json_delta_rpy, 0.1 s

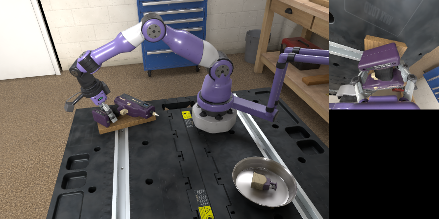R 219 -292 851, -27 8 -96, -28 -96 0, 65. Camera 632 296 1359, -63 -51 -59, -61 79 -5

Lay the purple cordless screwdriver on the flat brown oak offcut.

{}
